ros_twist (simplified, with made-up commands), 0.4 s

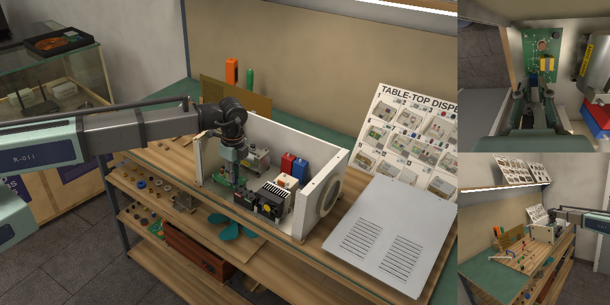R 650 -363 77, 0 0 -100, 100 0 0, 15. Base. Camera -33 -926 829, 61 52 -60, 63 -77 -2

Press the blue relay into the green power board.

twist: {linear: {x: 0.000, y: 0.000, z: -0.017}, angular: {x: 0.00, y: 0.00, z: 0.00}}
gripper: {position: 0.007}
cmd_vel: {linear: {x: 0.000, y: 0.000}, angular: {z: 0.000}}
